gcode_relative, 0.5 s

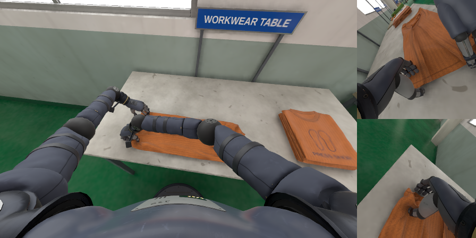R 423 273 17, 0 -4 -100, 20 98 -3, 53, tips 15 13 124, 21 81 125, 4 80 125, -13 81 122, -28 83 109. L 595 247 17, -1 -8 -100, 10 99 -8, 48, tips 15 -15 124, 21 -78 125, 4 -78 125, -12 -78 122, -28 -80 109. Base. Head 0 55. Camera 122 0 664, 57 0 -82, 0 -100 0

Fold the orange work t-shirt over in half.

T1 G91 G1 X0.0 Y0.0 Z0.0 A0.0 B0.0 C0.0 S51.7
T1 M100 (thumb) 0.4 1.0 0.1
T2 G91 G1 X0.5 Y-0.1 Z0.2 A0.0 B0.0 C0.0 S46.0
T2 M100 (thumb) -0.5 -0.9 0.6
T2 M100 (middle) 1.0 0.2 1.0
